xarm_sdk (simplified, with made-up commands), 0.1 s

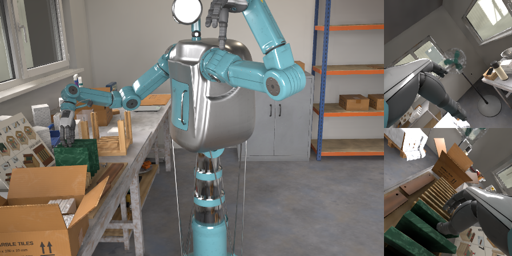R 561 -189 184, 0 0 -100, 44 90 0, 36, tips 15 20 125, 24 70 126, 6 72 125. L 215 564 631, 40 32 -86, -57 -64 -51, 96, tips 15 12 123, 21 -106 124, 4 -106 125. Base. Camera 630 1431 666, -35 -90 -27, -93 37 -3
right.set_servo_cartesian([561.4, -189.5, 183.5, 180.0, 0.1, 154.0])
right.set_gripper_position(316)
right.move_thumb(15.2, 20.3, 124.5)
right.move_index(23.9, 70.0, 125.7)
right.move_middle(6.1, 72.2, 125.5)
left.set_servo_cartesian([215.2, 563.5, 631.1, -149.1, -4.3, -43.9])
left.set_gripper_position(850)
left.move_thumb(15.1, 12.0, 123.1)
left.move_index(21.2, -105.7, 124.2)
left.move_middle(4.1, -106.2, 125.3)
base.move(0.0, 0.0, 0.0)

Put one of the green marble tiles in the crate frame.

right.set_servo_cartesian([561.3, -189.6, 183.7, 180.0, 0.1, 154.0])
right.set_gripper_position(247)
right.move_thumb(15.2, 23.4, 124.5)
right.move_index(23.9, 67.9, 125.7)
right.move_middle(6.1, 67.1, 125.5)
left.move_thumb(15.1, 11.9, 123.1)
base.move(-0.3, -0.1, 0.0)
